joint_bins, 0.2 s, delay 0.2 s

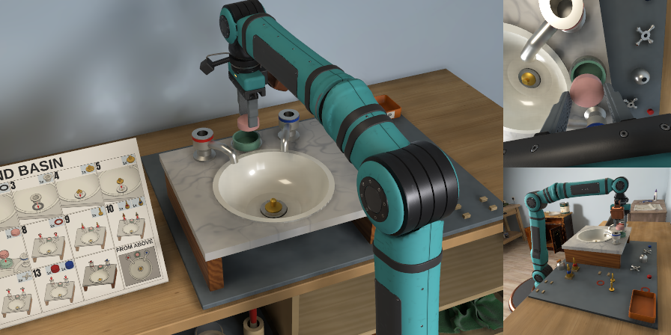R joints -12 4 84 0 92 96, 684 131 207, 0 -1 -100, 99 11 0, 49. Camera -496 402 924, 79 -18 -58, -25 -97 -3

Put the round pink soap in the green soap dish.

128 128 128 128 128 128 101
